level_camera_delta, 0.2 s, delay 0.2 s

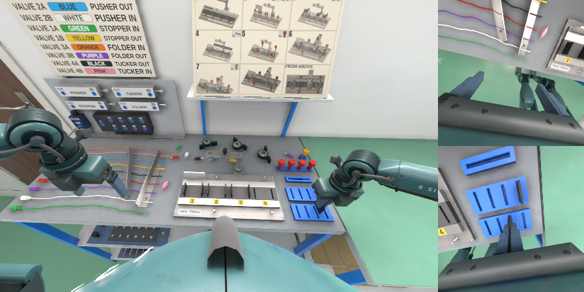R 346 504 238, 0 100 0, 100 0 -3, 3. L -317 376 213, 0 100 0, 100 0 -3, 110. Base. Head 2 44. Camera 564, 0 70 72, 100 0 0

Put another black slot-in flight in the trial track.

R406493528500500500497 L500500501500500500500 B500500500
